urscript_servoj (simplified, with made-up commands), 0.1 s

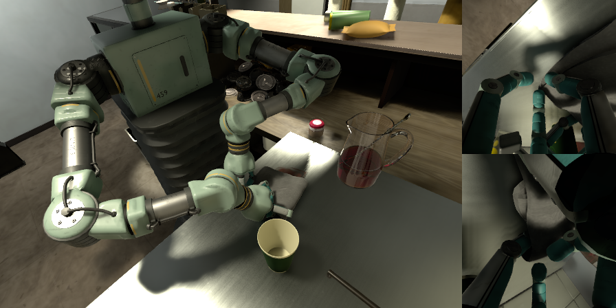R joints 68 26 -91 100 -122 53 159, 489 46 930, 12 60 -79, 13 78 61, 10, tips 0 -1 148, 16 10 108, -17 10 108. L joints 74 24 -99 126 -152 90 170, 373 4 932, 17 -24 -96, 2 97 -24, 20, tips 0 18 146, 15 -8 146, -17 -10 147. Torso joints 465. Camera 769 -218 1519, -65 35 -68, 59 79 -15
right: servoj([1.1916, 0.4612, -1.5867, 1.7388, -2.1291, 0.9238, 2.7762])
right: rq_move(237)
right: set_thumb([0.000, -0.001, 0.148])
right: set_index([0.016, 0.010, 0.108])
right: set_middle([-0.017, 0.010, 0.108])
left: servoj([1.2836, 0.4121, -1.7313, 2.2019, -2.6446, 1.5727, 2.9610])
left: rq_move(219)
left: set_thumb([0.000, 0.018, 0.146])
left: set_index([0.015, -0.008, 0.146])
left: set_middle([-0.017, -0.010, 0.147])
set_torso([0.465])

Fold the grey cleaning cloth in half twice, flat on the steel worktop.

right: servoj([1.1903, 0.4597, -1.5905, 1.7349, -2.1226, 0.9292, 2.7713])
right: rq_move(217)
right: set_thumb([0.000, -0.017, 0.154])
right: set_index([0.016, 0.009, 0.108])
left: servoj([1.2833, 0.4123, -1.7313, 2.2001, -2.6430, 1.5710, 2.9594])
left: rq_move(221)
left: set_index([0.015, -0.009, 0.146])
left: set_middle([-0.014, -0.008, 0.146])
